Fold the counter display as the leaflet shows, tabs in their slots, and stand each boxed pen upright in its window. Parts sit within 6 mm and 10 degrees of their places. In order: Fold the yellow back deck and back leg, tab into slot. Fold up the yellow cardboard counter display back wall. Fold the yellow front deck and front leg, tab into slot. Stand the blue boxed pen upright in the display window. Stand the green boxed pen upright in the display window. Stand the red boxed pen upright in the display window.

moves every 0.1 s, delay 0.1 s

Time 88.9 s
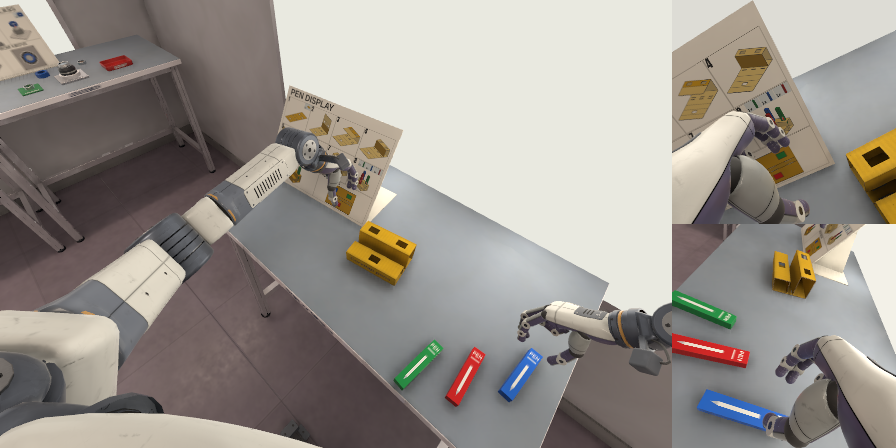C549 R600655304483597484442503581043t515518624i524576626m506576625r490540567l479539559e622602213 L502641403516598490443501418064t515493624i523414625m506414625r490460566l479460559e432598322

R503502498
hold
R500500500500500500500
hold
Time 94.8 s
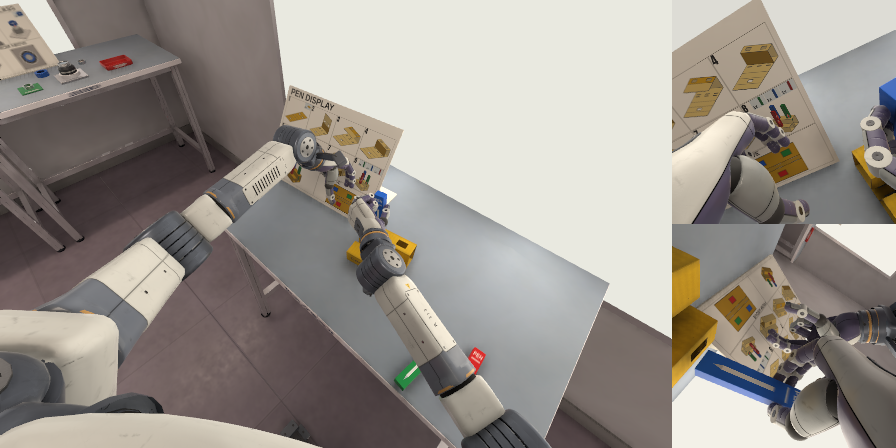C549 R523633382556517581418500557020t515530624i524564625m506566623r490543556l478542551e556628257 L501641403515598490443500418064t515493624i523414625m506414625r490460566l479460559e432598322

Rt505523492i498483494m500494498
Rt504518495i498486496m500497499
hold
Rt504518494i497486495
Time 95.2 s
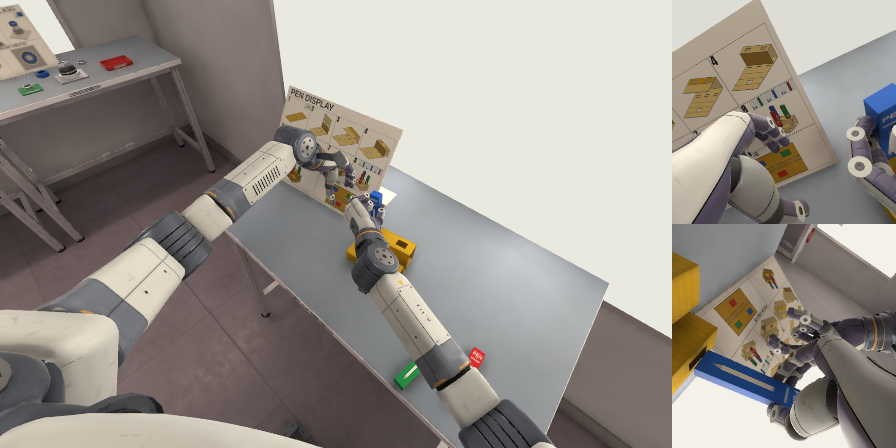C549 R522634384557517581418500557021t516530624i524564626m506566624r490543556l478542551e555627260 L501641404515598490443500418064t515493624i523414625m506414625r490460566l479460559e432598322

hold
R501501501
hold
R501500500
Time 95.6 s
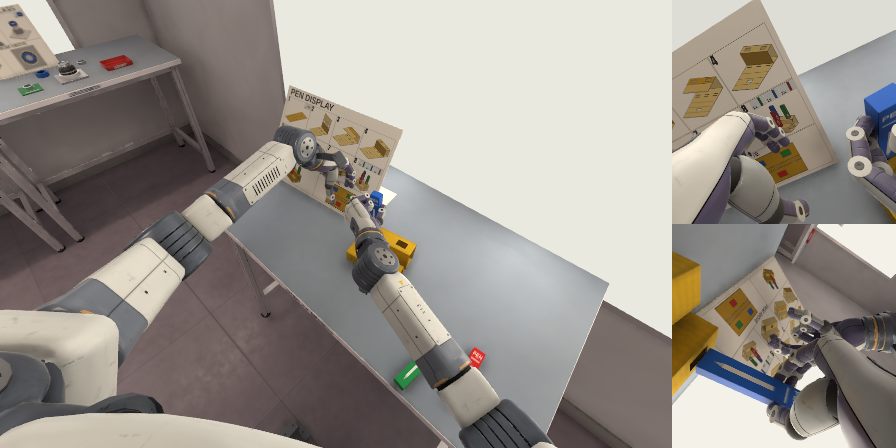C549 R522635384556517581418500557021t516530624i523564626m506566624r490543556l478542551e556627260 L501641403515598490443500418064t515493624i523414625m506414625r490460566l479460559e432598322

hold
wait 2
R503501500501500502500
R505502500502499504500e506501498
R504502500502499504500e509500500
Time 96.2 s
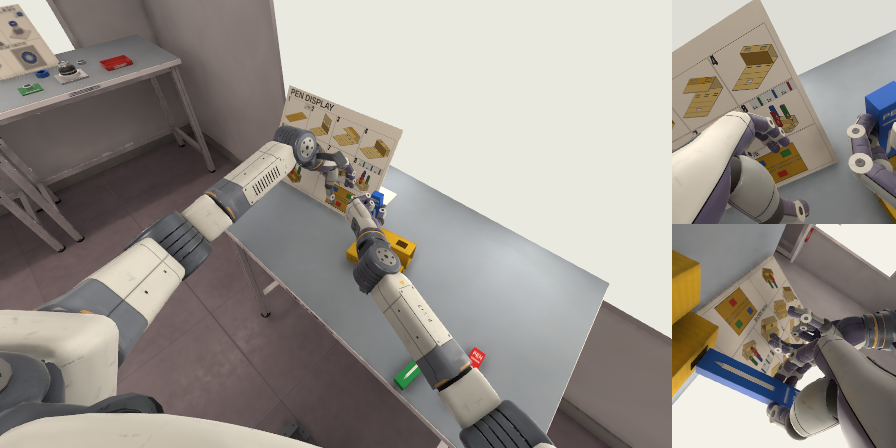C549 R523635384556517581418498557021t516530624i523564626m506566624r490543556l478542551e556627260 L501641403515598490443500418064t515493624i523414625m506414625r490460566l479460559e432598322

R502502500e508498502
R500502500e506498503
R500503500t503517494e506497504
R499503500e506498504
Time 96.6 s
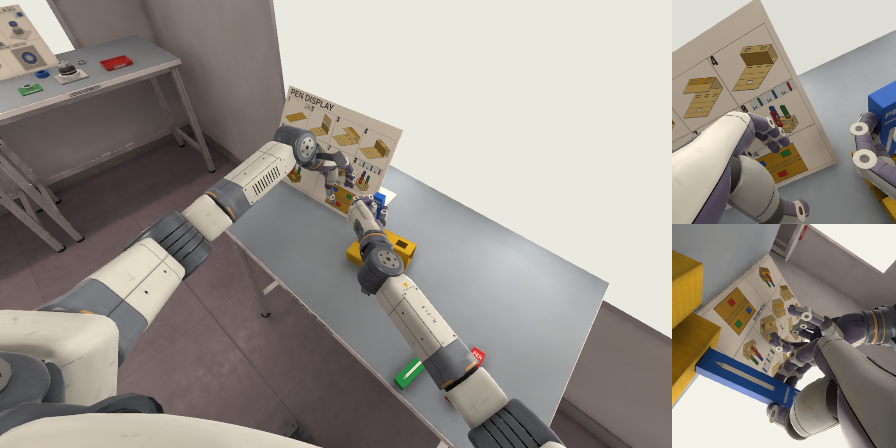C549 R523636384555517582418495556021t516530624i523564626m506566624r490543556l478542551e559626260 L501641403515598490443500418064t515493624i523414625m506414625r490460566l479460559e432597322

R500503500e505498503
R501504500e503499502
R501504500t503519494i499485495m499496498e501499501
Rt504522493i498484494m499494498
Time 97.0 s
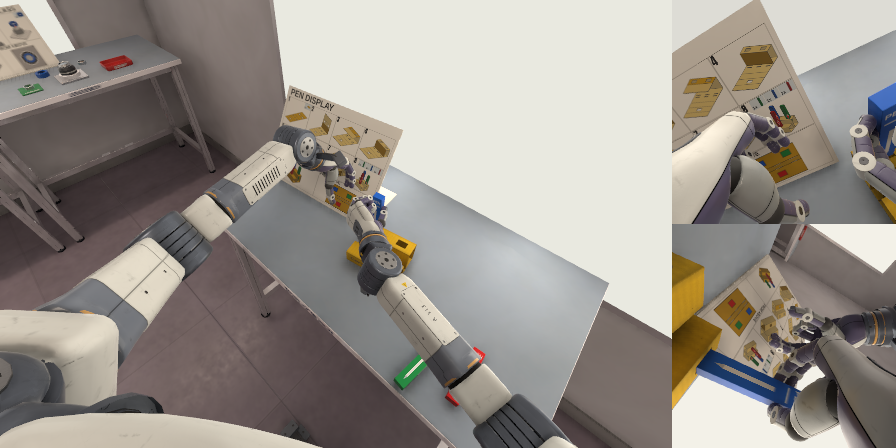C549 R523636384555517582418495556021t515529623i523564625m506566623r490543556l478542551e561626262 L501641404515598490443500418064t515493624i523414625m506414625r490460566l479460559e432598322

Rt505525491i498482493m500493497
Rt505526490
Ri498482493
hold
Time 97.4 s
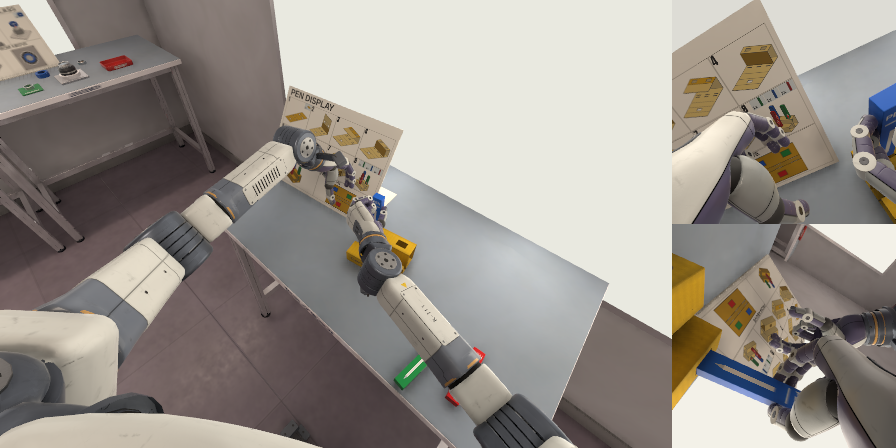C549 R523636384555517582418495556020t515530623i523564625m506566623r490543556l478542551e561625262 L501641404515598490443500418064t515493624i523414625m506414625r490460566l479460559e432598322

hold
R501500501
R501498501
R502497501499500501500
R501496501t504519494i498485495m499497499
R500497500499500501500t504517495i498486495
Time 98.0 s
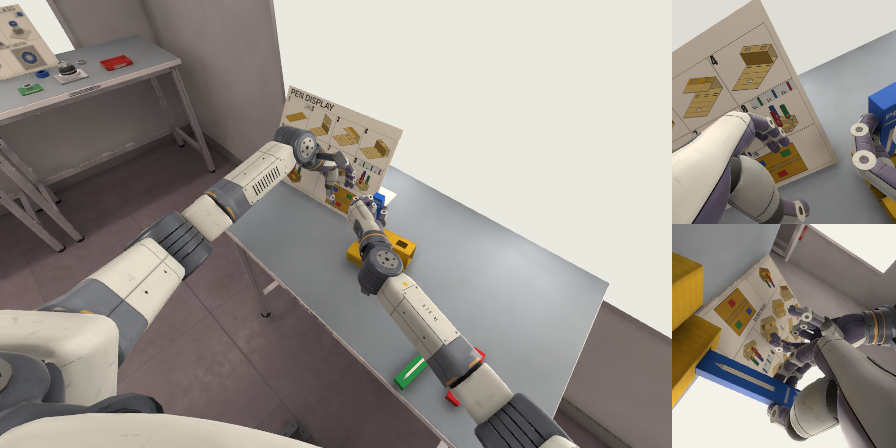C549 R524636384555518582418495556020t515530623i524564625m506566623r490543556l478542551e561625261 L501641403515598489443500418064t515493624i523414625m506414625r490460566l479460559e432598322

hold
hold
hold
hold
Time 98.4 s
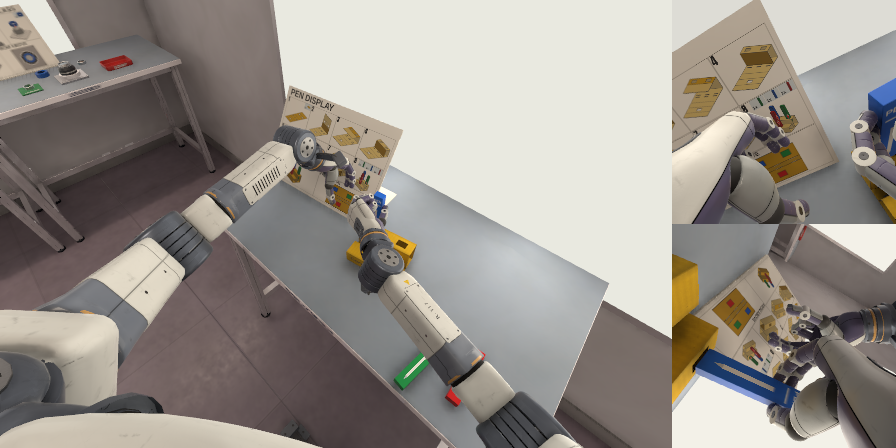C549 R524635384555519582418495556021t516529624i524564625m506566623r490543556l478542551e562625262 L501641403515598490443500418064t515493624i523414625m506414625r490460566l479460559e432598322

R500500500501501499500
hold
R500502499
R500503500
R500503500
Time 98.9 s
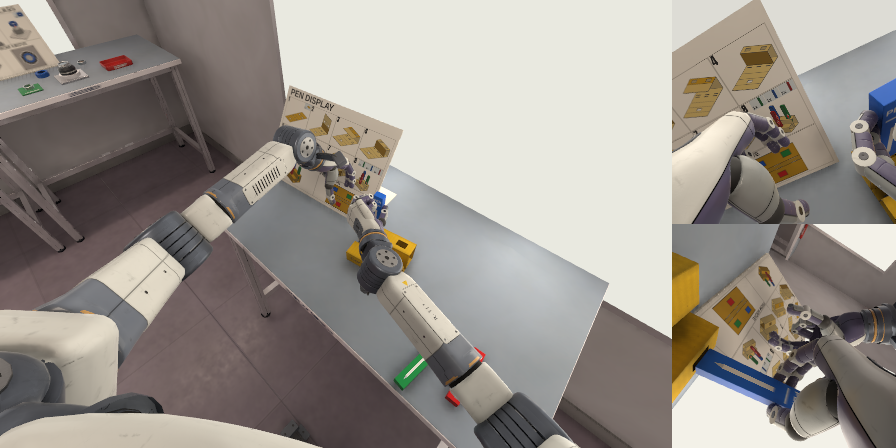C549 R524635384556518581418495557021t516529624i524564625m506566623r490543556l478542551e561625262 L501641403515598490443500418064t515493624i523414625m506414625r490460566l479460559e432598322

R500502500
R500503500
R501503500
R501502499
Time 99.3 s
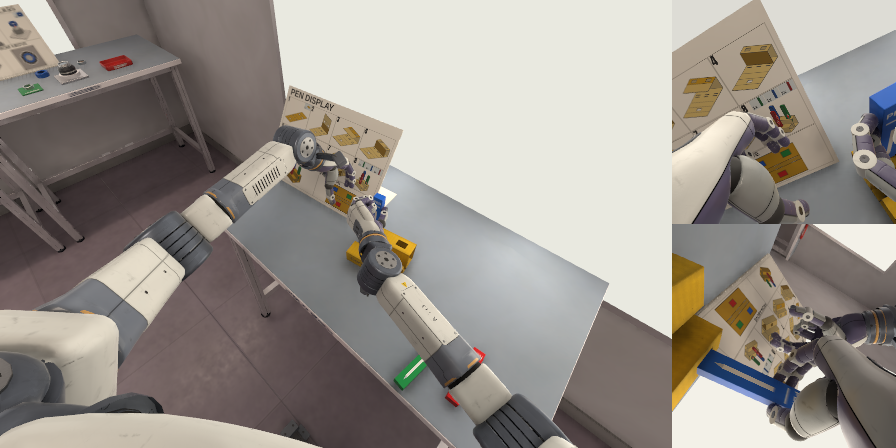C549 R524636384555518581418495557021t516529624i524564625m506566623r490543556l478542551e561625261 L501641403515598490443500418064t515493624i523414625m506414625r490460566l479460559e432598322

R501501500
R500500501
R499500501
hold
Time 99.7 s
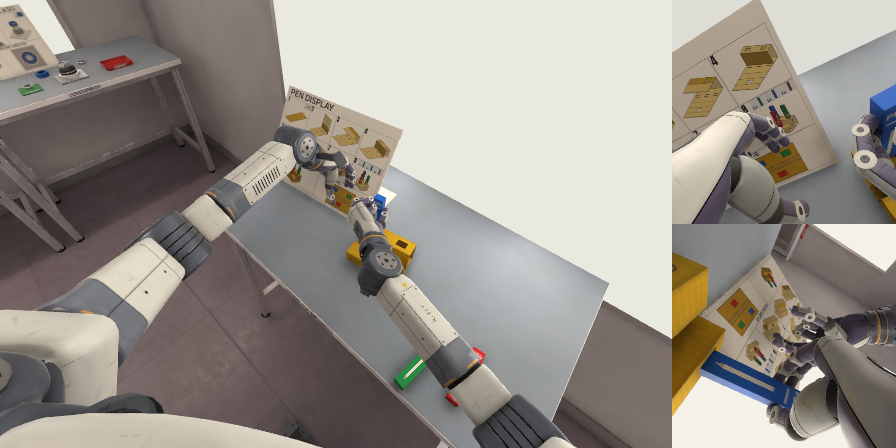C549 R524637384556518581418495557021t516529624i524564625m506566623r490543556l478542551e560626261 L501641403515598490443500418064t515493624i523414625m506414625r490460566l479460559e432598322

R499500499
Rt502518494
hold
R501501500
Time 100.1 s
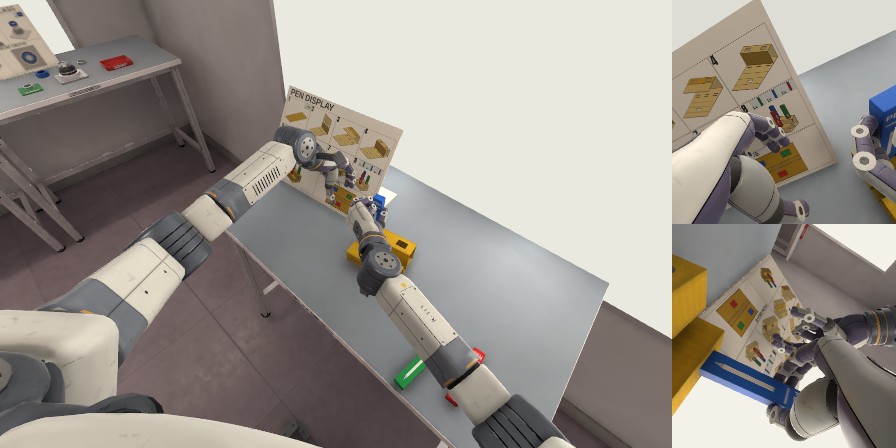C549 R523637383555518581418495557021t516529624i524564625m506566623r490543556l478542551e560626261 L501641403515598490443500418064t515493624i523414625m506414625r490460566l479460559e432598322

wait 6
R499500500
hold
hold
hold
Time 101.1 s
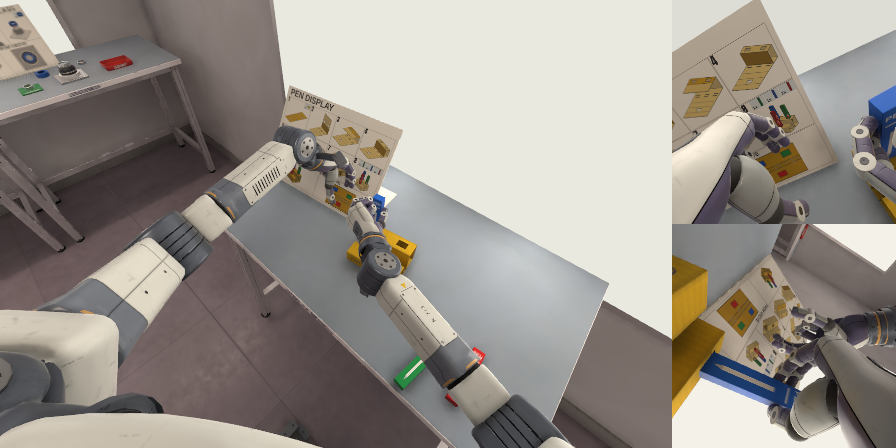C549 R523637383556518581418495557021t515529624i523564625m506566623r490543556l478542551e560626261 L501641403515598490443500418064t515493624i523414625m506414625r490460566l479460559e432598322

R500505500
R500510500
R500516499501500501500
R500519499e499501499
R499521499e503498503
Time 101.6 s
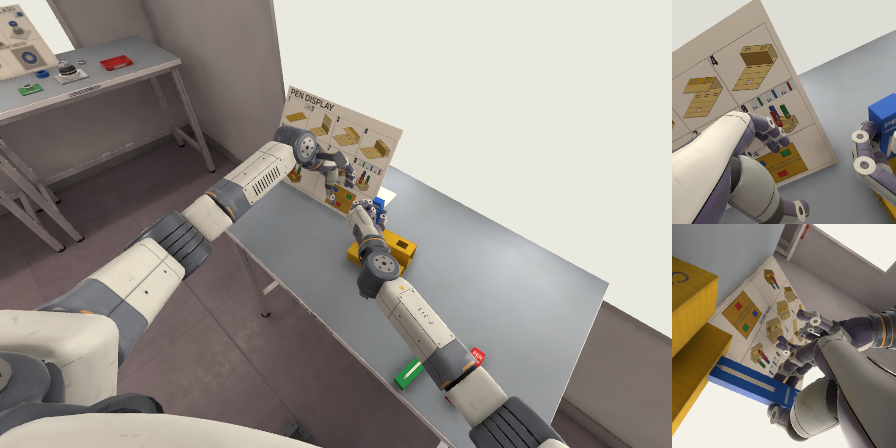C549 R524641384556518581418494557021t515529624i523564625m506566623r490543556l478542551e559626260 L501641403515598490443500418064t515493624i523414625m506414625r490460566l479460559e432598322

R500519500e503498504
R500519500500500501500e500499503
R500516500e501498503
R499511500e502497504
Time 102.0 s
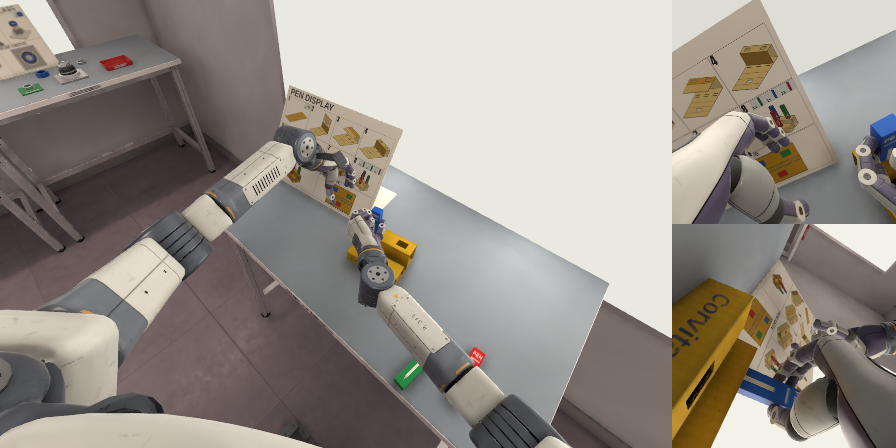C549 R523649383555518581418493557021t515529624i523564625m506566623r490543556l478542551e559626261 L501641403515598490443500418064t515493624i523414625m506414625r490460566l479460559e432597322

R500508500e503497504
R501505500
Rt504518495
hold
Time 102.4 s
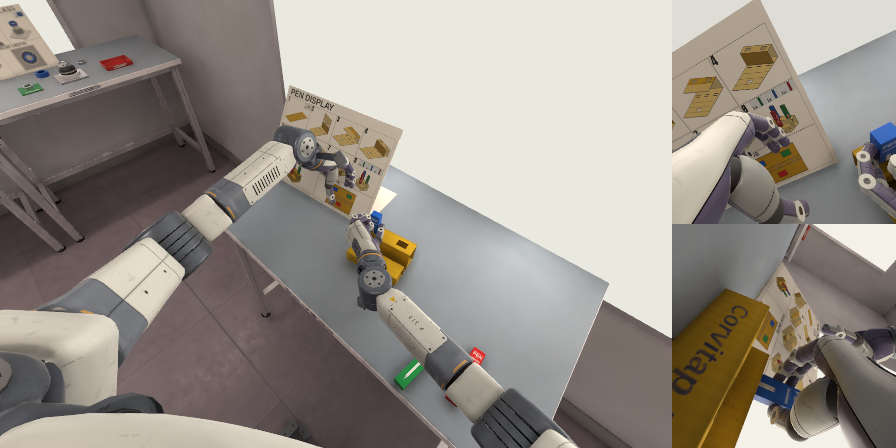C549 R523652383555518581418493557021t515529624i523564625m505566623r490543556l478542551e560625263 L501641403515598490443500418064t515493624i523414625m506414625r490460566l479460559e432597322

Rt505519494i498485495
Rt505522492i498484494m500495498
Rt502512497i499492497m500497499
Rt500499500i499500500m500500501
Rt500497500i500502500m500502500
Rt500496500i500504500m500504500
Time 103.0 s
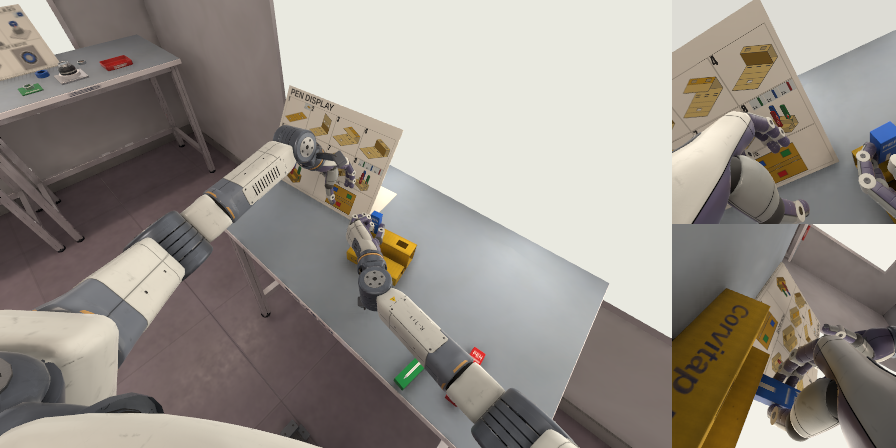C549 R523652383555518581418493557023t514528624i523565625m506567624r490543556l478542551e560625263 L501641404515598490443500418064t515493624i523414625m506414625r490460566l479460559e432597322

R500501500t501490500i500511500m500511500r500499502l500499501
Ri500511500m500509501r500497503l500498505
Ri500507500m501504501r500498506l500499504
Rt500498500m501500501r500499504l501498504
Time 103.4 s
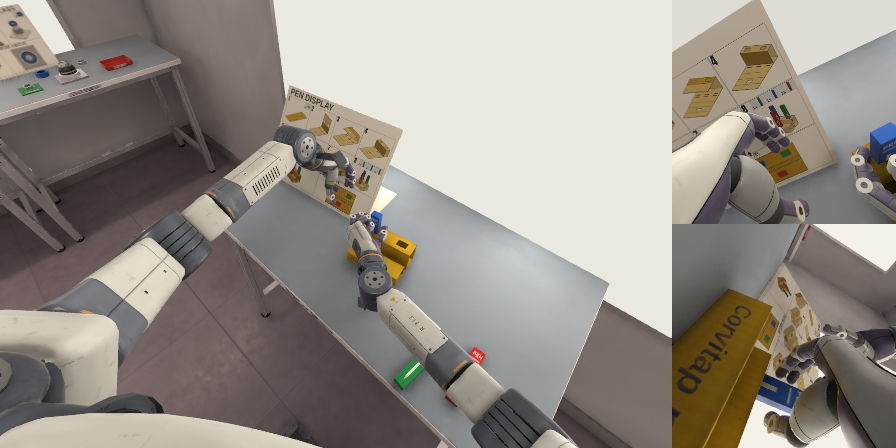C549 R523652383555518581418493557042t515518624i523575625m506576624r490541558l478540554e560625263 L501641403515598490443500418064t515493624i523414625m506414625r490460566l479460559e432597322

Rl501499504
Rm500500501r500500502l501499504
Rr500500502
Rr500500502
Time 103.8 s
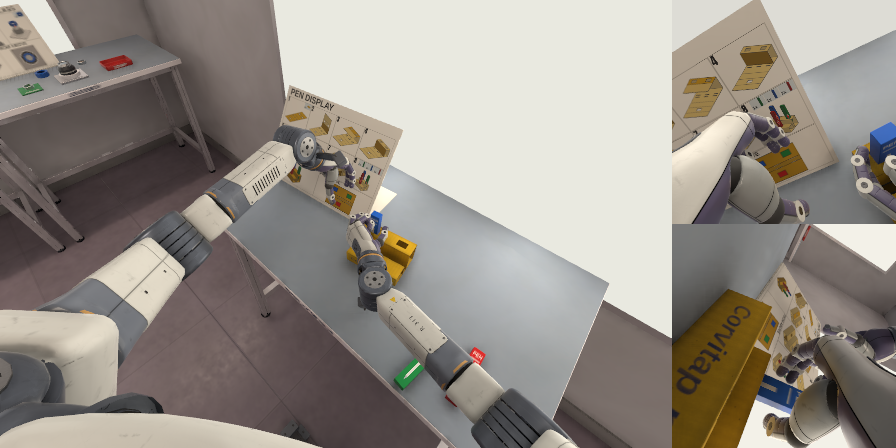C549 R523652383555518581418493557044t515517624i523576625m506576625r490540563l479539559e560625263 L501641403515598490443500418064t515493624i523414625m506414625r490460566l479460559e432597322

R497498494r500500502
R492496484499500501500r500500502l500500501
R493493470495501505500r500500502
R502489460489502511500
R513485453482503516500
